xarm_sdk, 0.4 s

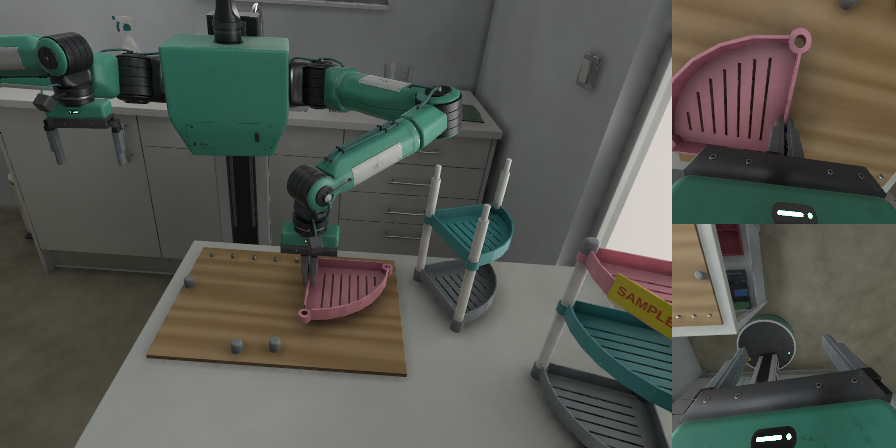R 434 -251 234, 0 0 -100, 0 -100 0, 110. L 612 203 50, 1 0 -100, -13 -99 0, 2. Base. Camera 1355 165 631, -85 10 -52, 9 99 5
right.set_servo_cartesian([433.7, -251.3, 234.1, -180.0, 0.1, 0.0])
right.set_gripper_position(850)
left.set_servo_cartesian([611.8, 203.1, 49.8, 179.9, -0.3, -7.4])
left.set_gripper_position(17)
base.move(0.0, 0.0, 0.0)

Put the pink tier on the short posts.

right.set_servo_cartesian([433.6, -251.3, 234.7, -180.0, 0.1, 0.0])
left.set_servo_cartesian([616.0, 210.9, 140.8, 180.0, -0.4, -7.4])
left.set_gripper_position(0)
base.move(0.1, 0.0, 0.0)
